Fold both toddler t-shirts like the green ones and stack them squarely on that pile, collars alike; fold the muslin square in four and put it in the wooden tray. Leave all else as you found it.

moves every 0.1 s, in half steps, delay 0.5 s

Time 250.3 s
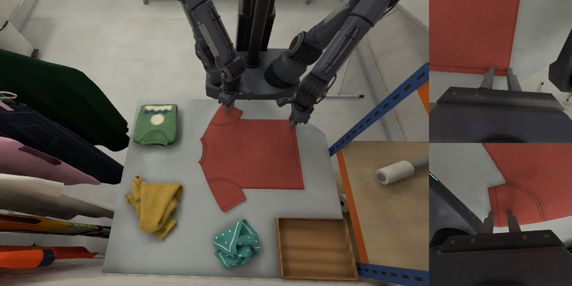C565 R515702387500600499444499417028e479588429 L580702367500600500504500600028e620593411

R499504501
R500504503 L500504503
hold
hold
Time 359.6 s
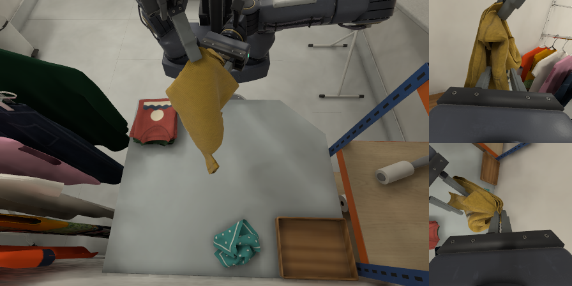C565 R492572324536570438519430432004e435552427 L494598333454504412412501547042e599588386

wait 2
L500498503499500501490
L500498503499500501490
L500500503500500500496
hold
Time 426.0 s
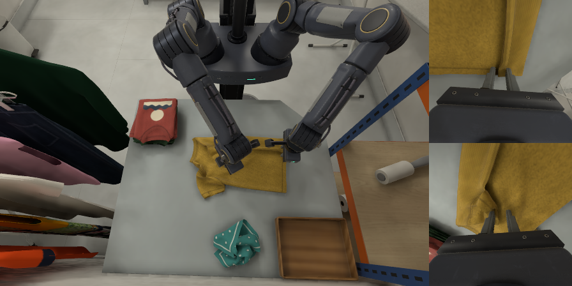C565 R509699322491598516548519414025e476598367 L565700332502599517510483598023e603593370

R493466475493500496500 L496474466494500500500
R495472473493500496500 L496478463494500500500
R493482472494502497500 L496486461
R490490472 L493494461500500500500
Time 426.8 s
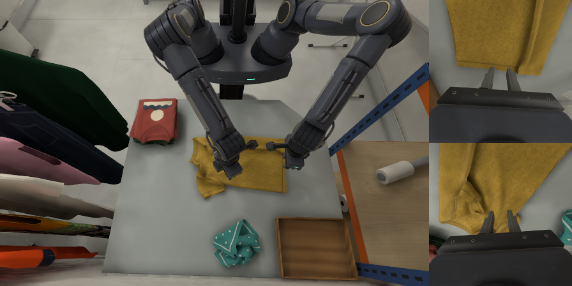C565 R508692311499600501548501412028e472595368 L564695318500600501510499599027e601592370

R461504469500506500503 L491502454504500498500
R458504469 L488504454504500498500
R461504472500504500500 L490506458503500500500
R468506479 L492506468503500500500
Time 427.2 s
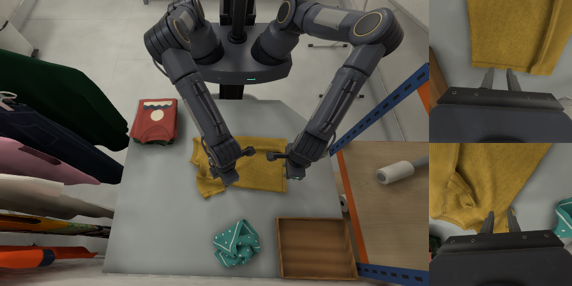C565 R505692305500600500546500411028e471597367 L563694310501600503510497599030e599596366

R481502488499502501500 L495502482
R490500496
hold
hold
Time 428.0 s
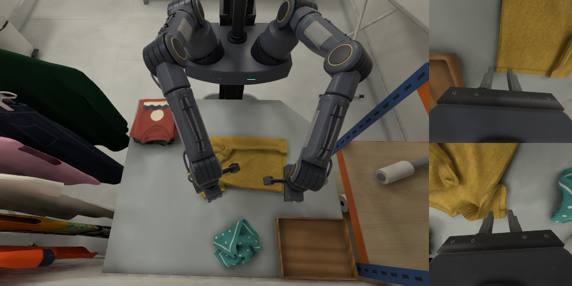C565 R493693295500600500541500409031e468605364 L560696296501600509510491599030e588610359

R500510506500506500500 L499508501
R500516508499508499500 L497512503
R500518508499508499500 L499514504
R499520507500510500500 L499514504
R499520507500508500500 L499514504
R499520504500506500500 L499512501
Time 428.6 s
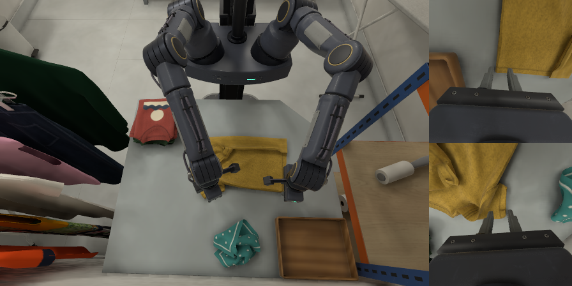C565 R493694295500600500539500408031e468606364 L559697296501600508510492599030e588611359

R500520503 L500512503
R500516503 L500508503
R500510503499500499497 L500504503
R500504503
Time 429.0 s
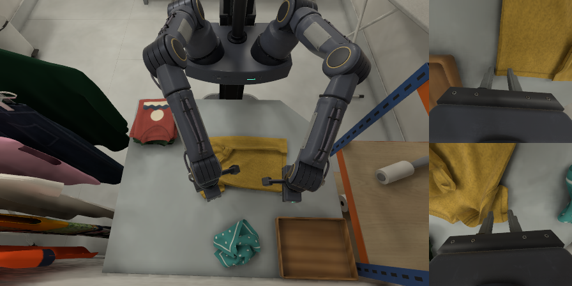C565 R493698296500600500534500406031e468606364 L559700296501600508510492599030e588612358

hold
R501498501500500500509
hold
hold
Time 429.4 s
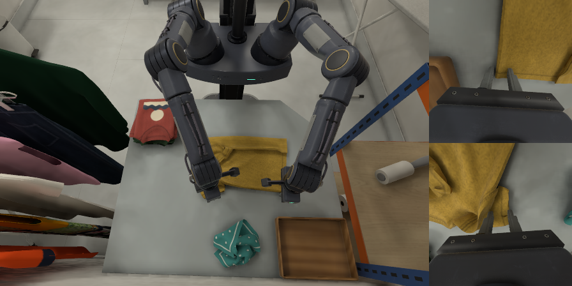C565 R493702297500600500532500405031e468608363 L559702296501600508510492599030e588613358

hold
hold
hold
R499500501 L500500503
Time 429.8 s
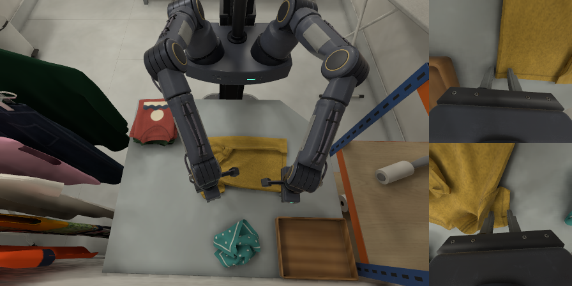C565 R493703297500600500532500405028e468609363 L559703296501600508510492599030e588614358

R499502501 L500504503
R499504501 L500506503501500501500
R500506503 L500506503
R500506503 L500504503
L500506503
hold
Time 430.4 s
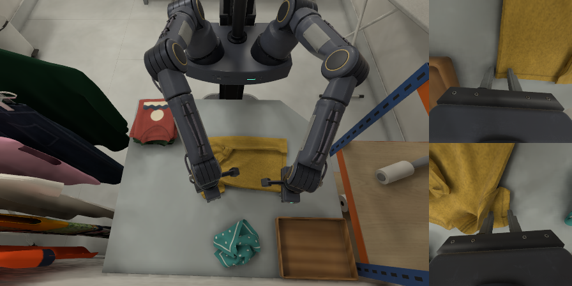C565 R493703297500600500532500405030e468609363 L559703296501600508510492599030e588614358

hold
R499506504501498501495 L499506504500500500496
R497506506 L500506506
R497504509500500500490 L500506508501500499491
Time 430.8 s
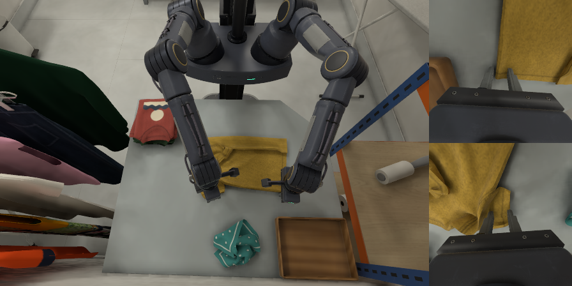C565 R493703296501600499532499405030e468609363 L559703296500600509510491599029e588614358

R496506510 L500504511
R496504510501500499490 L501504514503500500492
R498504511 L501504514
R498506511501500501496 L499504510500500500496
L500504508
R497504509501500501496 L500504508500500500497
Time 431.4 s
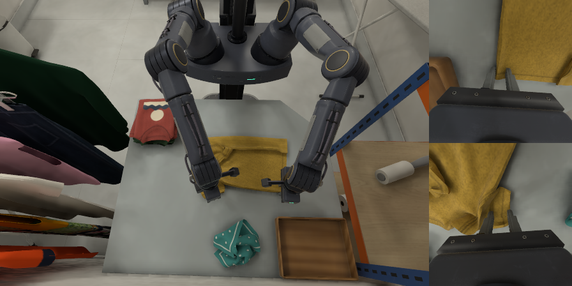C565 R493703297500600499533499406020e468608363 L559703296501600508510492599021e588614358

R496504510 L500504511
R496506510
R498506511 L502506510
R498506511
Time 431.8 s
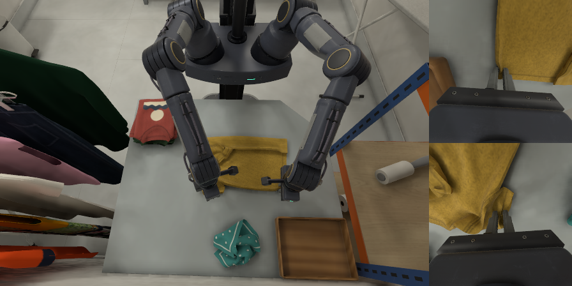C565 R493703298500600499533499406011e467608363 L559703298501600508510492599010e589613358

L500504508
hold
R497504506 L500506506
hold
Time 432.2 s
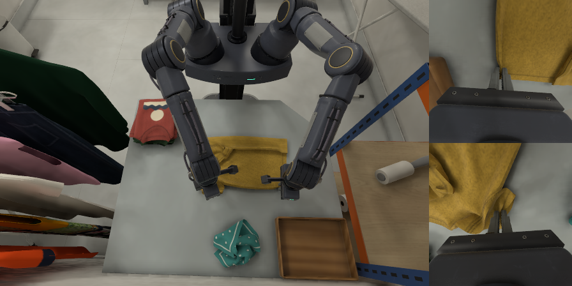C565 R492703299500600499533499406005e467607364 L559703299501600508510492599005e589612358

hold
R500502500
R500500494501498499500
R501498487501496499500
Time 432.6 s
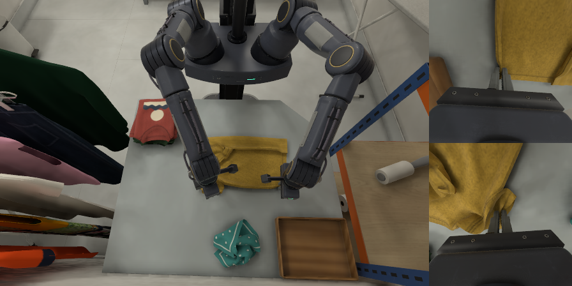C565 R492703299500600499533499406005e467606364 L559703299501600508510492599005e590611359

R499494483500496500495
R502490480500494500500
R502488477500494500500
R503490479501496501500
R502490480500496500500
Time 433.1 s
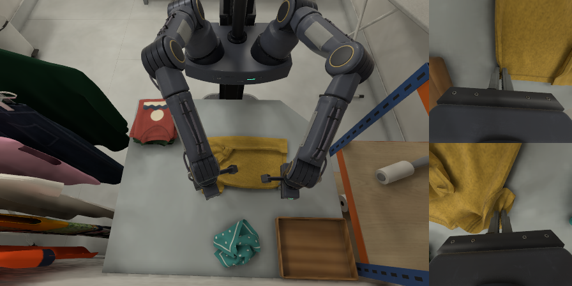C565 R492703298501600500534500406005e467608363 L559703299501600508510492599005e590611359

R501490484500496500500
R500492489
R501496496499498501500
hold
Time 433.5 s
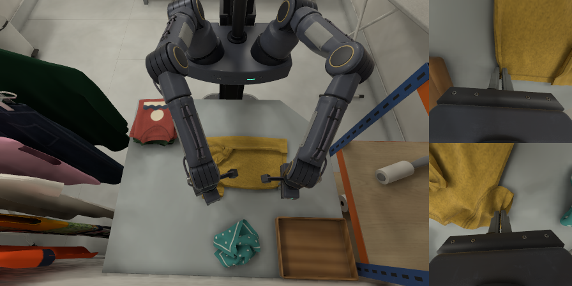C565 R492702294501600501537500407003e469611362 L559703299501600508510492599005e590611359

hold
hold
hold
R500494506500504500500 L500504506
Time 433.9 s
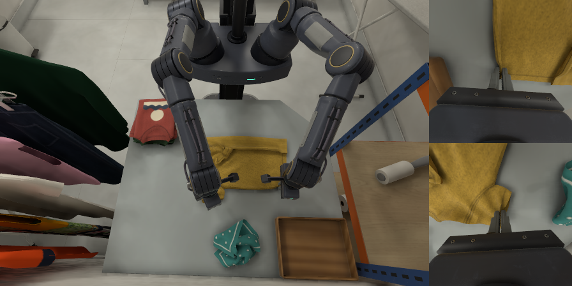C565 R493700290500600501539501408003e471615361 L559703299501600508510492599005e590611359

R500488511497508500500 L500500508497500500500
R502480518494512500500 L500496511494500500500
R504474525494514500500 L502492513492500500500
R504468528494518500500 L502486513490502502500
R504466531492520500500 L502484513490500502500
R504466534492522500500 L500482511490500502500
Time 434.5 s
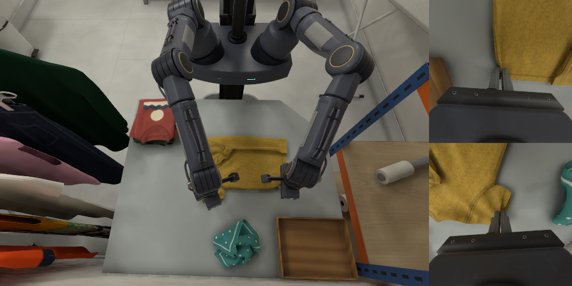C565 R493700291500600500538500407003e471613362 L559703299501600508510492599005e590611359

R504466534492520500500 L499484513489500500500
R504466531493520502500 L502484513489500500500
R504466531493522502500 L502484513489500500500
R504466531492522500500 L502484513489500500495
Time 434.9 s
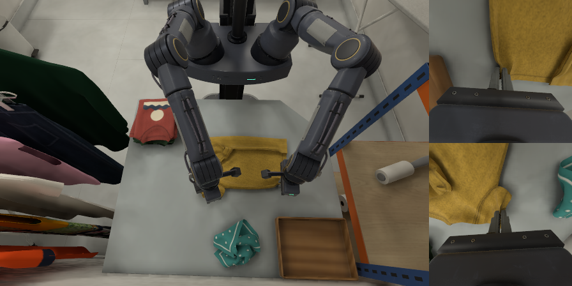C565 R493695294500600496529497404003e469605364 L560702301500600503510497599005e593606361

R504466531492520500500 L501484514490500502500
R504468531493520502500 L501482514490500502500
R505470532493520502500 L502484513489500500500
R506476538492522500500 L501486514489500500500
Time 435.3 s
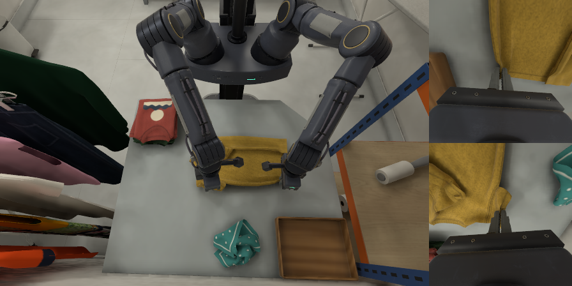C565 R494689301498600490515491402003e468592370 L560699303500600495510505599005e595600364

R507486542492522500500 L501488517490500502500
R504500542492520500500 L502494518489500500500
R504512539493520502500 L502500518489500500500
R504520537493520502500 L501504517489500500500
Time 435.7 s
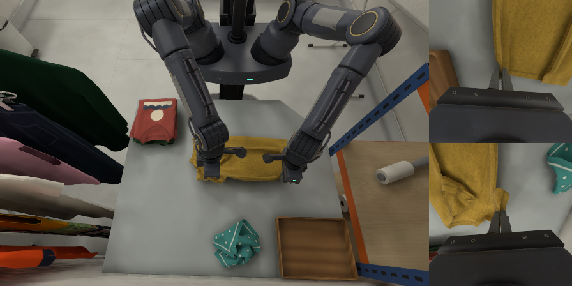C565 R495682307496599485500485401003e469582376 L560696306499599488510512599005e597594367

R507526537492522500500 L502508515490500502500
R506526538490522502500 L502510515490500502500
R506526535492520500500 L501510517489500500500
R506526535492520500500 L501510517489500500500
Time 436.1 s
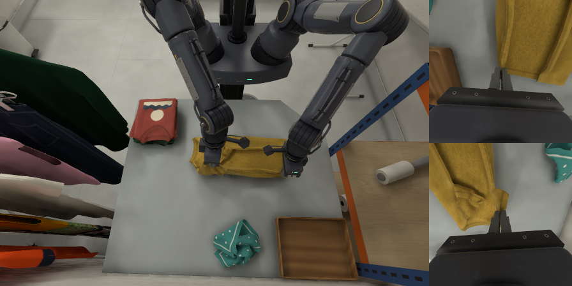C565 R497679315492598480485479403003e472575382 L561694309498598480510520597003e598588371

R504526537492520500500 L499508516489502500500
R504526537493520502500 L502510515489500500500
R506526535493522502500 L501510517489500500500
R504526534493520502500 L499510516489500500500
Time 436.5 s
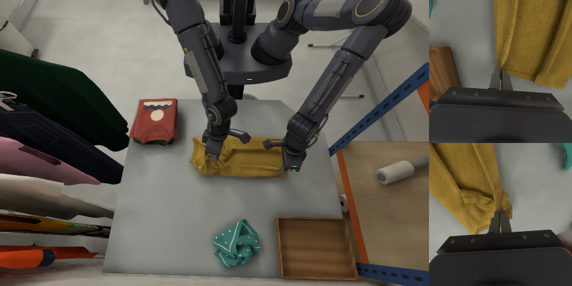C565 R498685323487596475469472409003e481571386 L561696312497596472510528595003e597584373

R504520528492516500500 L501506514490500502500
R502516524494514500500 L500506511493500502500
R501510517496510502500 L500504508
R500504508 L499502504497500500500
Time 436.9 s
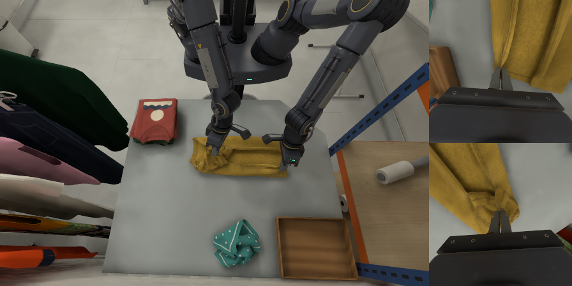C565 R499690329484595472458468415003e488571387 L561698315497594465510535593003e593582374

hold
hold
hold
L500498503
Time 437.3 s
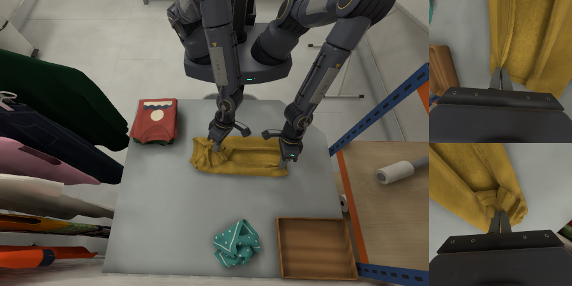C565 R500695335480593470448464423003e499572390 L561700317495591459510541591003e585578375

hold
R500498506
R503498508
R506498511 L499498504
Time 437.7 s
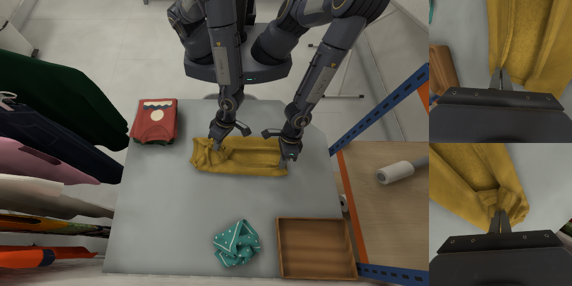C565 R500695336478593469447463424003e502572391 L561700318495591458510542590003e583578375

R508498512 L499496504
R506498511
R505498510500500500510 L499498504500500500510
R503498508500500500507 L499498504500500500506
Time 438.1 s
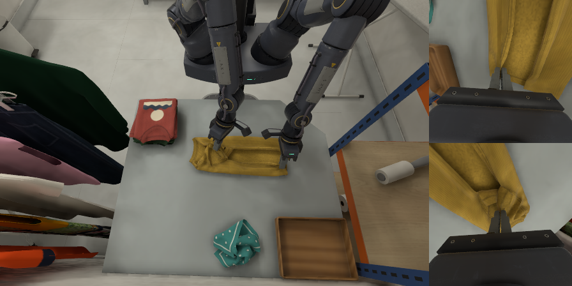C565 R500695336479593469447463424003e502572391 L561700318495591458510542590003e583578375

R502498507500502500516 L500498503500500500514
R502500504 L500498503
R500500503500500500511 L500498503500500500519
R500502503501498499500 L499498504501500499500
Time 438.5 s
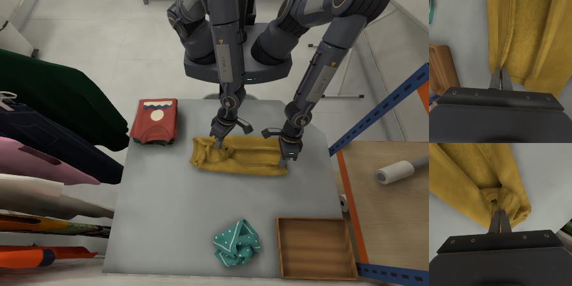C565 R502695338478593469447463424003e503572392 L561700318495591458510542590003e583578375

R502502504504500496500 L500498506507500498500
R503502508508500494500 L500500508513500498500
R506502511511500491500 L501500514518500498500
R509502517512500490500 L501500520521500498500
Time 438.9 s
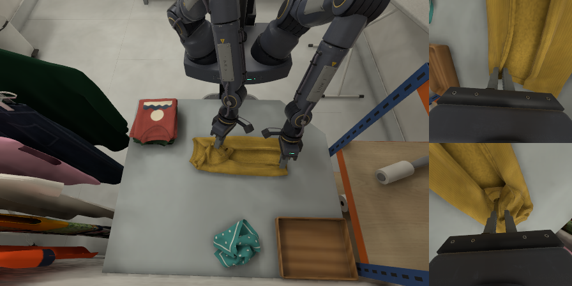C565 R502695339478593470446463424023e504572393 L562700318495591459510542590009e583578375

R512502519514500491500 L501500523521500498500
R514504524515500490500 L501502525523500499500
R515504522515500490503 L501500525523500499500
R512502522514500491500 L501500525521500498500
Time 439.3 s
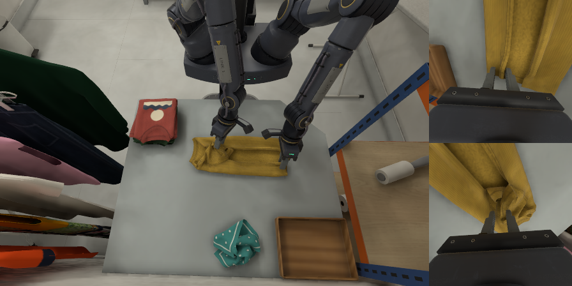C565 R503696340481595474446467422024e501572391 L562700319496593464510536593022e587579375

R512500522512500490500 L499500524521500498500
R511498521512500490500 L501498523518500498500
R511496518512500490500 L502492518515500498503
R510486515511500491500 L501484517511500500500
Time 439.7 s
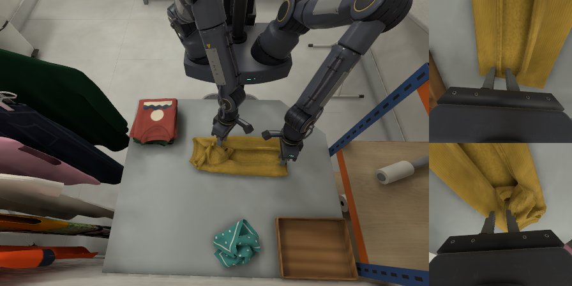C565 R506697344489598484444481420024e490572387 L562700324498598481510519598022e597583374

R508476515510500493500 L501476514508498500500
R508472512508500494500 L502474513507500498500
R505474510506500497500 L500476511504500498500
R503484506504500498500 L499486507
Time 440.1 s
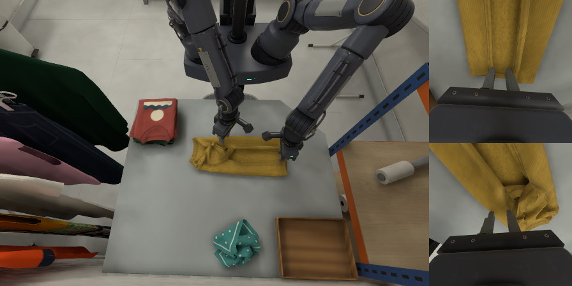C565 R509697348496600493443492418027e483573385 L563700329499600495511505599022e600585373

hold
L499498501
hold
hold
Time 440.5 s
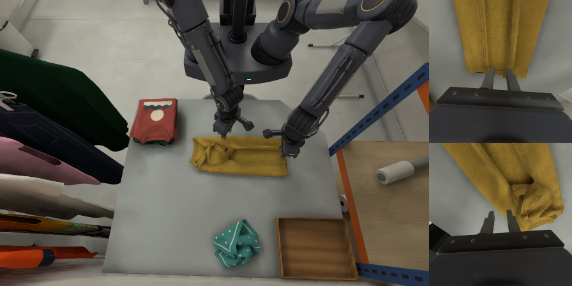C565 R510692350500600499443499418027e479571386 L563696331500600500511500599025e601584375

hold
R497496503500498500500
R499492501500494500497
R497488500500492500500
R497484497500488500500
R496482496500486500500
R494480495500482500500
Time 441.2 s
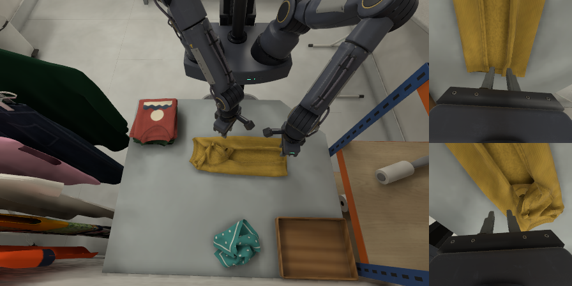C565 R511691350500600500442500418027e477571386 L563695331500600500510500599025e601583375

R493482493499482499500
R491488492499482499500
R491494489500476497500
R491498486501468493500
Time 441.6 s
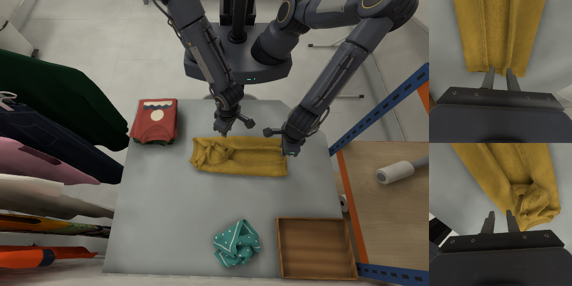C565 R510689350500600500447500415024e476570387 L563695331500600500510500599025e601583375

R487500482502464489500
R485500478501464487500
R485500475501464487500
R485500472501462487500
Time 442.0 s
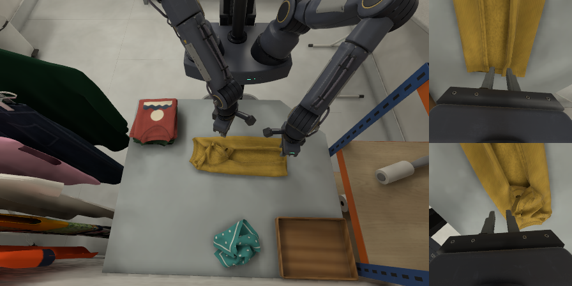C565 R509686348501600500459500409024e472569388 L563695331500600500510500599025e601583375

R483500471501464487500
R483500468501464487500
R482502467502462489500
R482502467502462489500
